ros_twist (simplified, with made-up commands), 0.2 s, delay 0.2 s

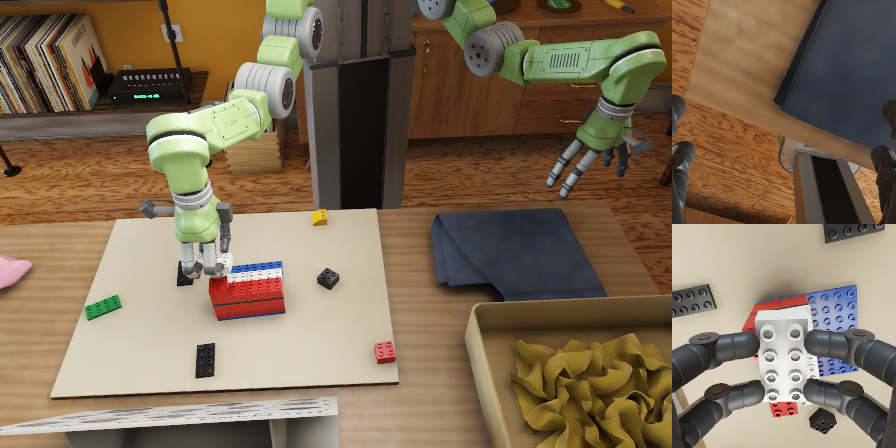R 463 -420 141, -1 0 -100, -96 26 1, 25, tips 18 -22 130, 18 20 130, -18 20 131, -18 -21 131. L 427 326 143, 0 0 -100, 20 -98 0, 126, tips 18 74 147, 18 -74 147, -18 -74 147, -18 74 147. Base. Camera 1099 -332 824, -69 15 -71, 23 97 -2

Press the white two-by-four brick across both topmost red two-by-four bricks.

right_twist: {linear: {x: 0.024, y: 0.053, z: -0.020}, angular: {x: -0.05, y: -0.02, z: 0.18}}
right_gripper: {position: 0.011}
right_thumb: {thumb_x: 0.000, thumb_y: 0.000, thumb_z: 0.000}
right_index: {index_x: 0.000, index_y: 0.000, index_z: 0.000}
right_middle: {middle_x: 0.000, middle_y: 0.000, middle_z: 0.000}
right_ring: {ring_x: 0.000, ring_y: 0.000, ring_z: 0.000}
left_twist: {linear: {x: 0.000, y: 0.000, z: 0.000}, angular: {x: 0.00, y: 0.00, z: 0.00}}
left_gripper: {position: 0.126}
left_thumb: {thumb_x: 0.000, thumb_y: 0.000, thumb_z: 0.000}
left_index: {index_x: 0.000, index_y: 0.000, index_z: 0.000}
left_middle: {middle_x: 0.000, middle_y: 0.000, middle_z: 0.000}
left_ring: {ring_x: 0.000, ring_y: 0.000, ring_z: 0.000}
cmd_vel: {linear: {x: 0.000, y: 0.000}, angular: {z: 0.00}}
